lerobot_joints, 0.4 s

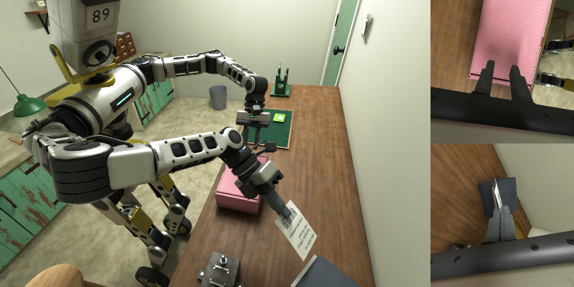R joints 107 28 -118 90 -128 71 10, 626 -199 183, 70 -33 -64, 58 -27 77, 0. L joints 86 37 -88 85 106 -70 -47, 504 86 132, -1 -46 -89, -100 3 0, 26. Torso joints 447. Camera 595 -511 639, -27 73 -63, 96 28 -9
{"right_j1.pos": 106.7, "right_j2.pos": 28.0, "right_j3.pos": -118.5, "right_j4.pos": 90.2, "right_j5.pos": -127.9, "right_j6.pos": 70.6, "right_j7.pos": 10.0, "right_grip.pos": 0, "left_j1.pos": 85.5, "left_j2.pos": 36.6, "left_j3.pos": -87.7, "left_j4.pos": 85.0, "left_j5.pos": 105.9, "left_j6.pos": -69.9, "left_j7.pos": -46.8, "left_grip.pos": 24, "t1.pos": 447.2}

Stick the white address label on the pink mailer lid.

{"right_j1.pos": 108.4, "right_j2.pos": 23.5, "right_j3.pos": -116.9, "right_j4.pos": 103.4, "right_j5.pos": -129.5, "right_j6.pos": 75.6, "right_j7.pos": 17.0, "right_grip.pos": 0, "left_j1.pos": 85.5, "left_j2.pos": 36.6, "left_j3.pos": -87.7, "left_j4.pos": 85.0, "left_j5.pos": 105.8, "left_j6.pos": -69.8, "left_j7.pos": -46.8, "left_grip.pos": 24, "t1.pos": 447.7}
